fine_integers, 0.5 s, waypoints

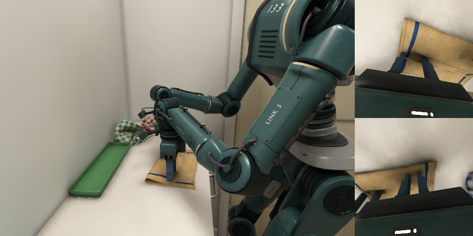R 416 -111 811, -9 0 -100, -1 -100 0, 18. L 375 44 802, -2 2 -100, -1 -100 -2, 45. Base. Camera 278 697 1208, 11 -94 -32, -99 -12 0
41623,-11112,81114,31343,-169,-1384,1831,37544,4378,80246,-31180,88,247,4531,0,0,0

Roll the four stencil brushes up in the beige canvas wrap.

37513,-11165,80780,31345,-161,-468,1832,37551,4390,80206,-31176,86,243,4532,-7,-3,-2
